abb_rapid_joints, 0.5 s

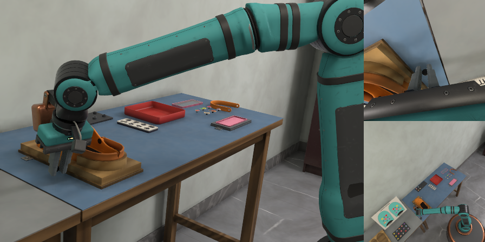R joints -50 8 104 -19 56 59, 557 501 39, 34 -1 -94, 0 100 -1, 15. Base. Camera -261 946 442, 67 -69 -28, -69 -72 9
MoveAbsJ [-50.1,8.3,104.4,-18.7,56.1,59.2], vmax, fine, tool0;
g_MoveTo 14.9;
Set_base [0.0,0.0,0.0];

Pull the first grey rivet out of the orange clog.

MoveAbsJ [-48.6,8.8,105.8,-12.0,53.0,43.9], vmax, fine, tool0;
g_MoveTo 13.0;
